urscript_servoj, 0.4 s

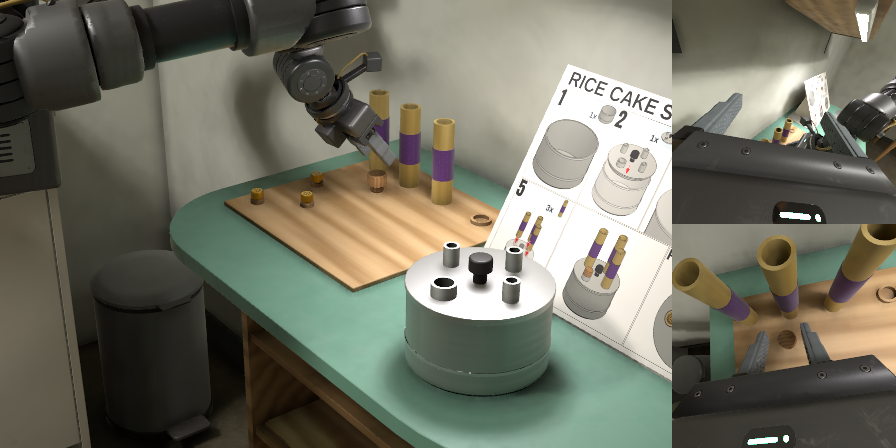R joints 97 1 -113 92 -54 -31 -21, 619 38 75, 61 21 -77, 33 -94 1, 45. L joints 53 56 -27 137 -44 -25 -82, 539 193 361, 75 -65 -7, -66 -75 -3, 110. Torso joints 695. Camera 55 -1461 734, 28 85 -44, 95 -32 -1
servoj([1.6986, 0.0192, -1.9699, 1.6113, -0.9376, -0.5476, -0.3716]) # right
rq_move(151) # right
servoj([0.9298, 0.9799, -0.4700, 2.3854, -0.7642, -0.4391, -1.4284]) # left
rq_move(0) # left
set_torso([0.695])

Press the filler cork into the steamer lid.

servoj([1.6770, 0.0066, -1.9771, 1.5882, -0.9313, -0.5582, -0.3716]) # right
servoj([0.9277, 0.9809, -0.4687, 2.3844, -0.7622, -0.4364, -1.4304]) # left
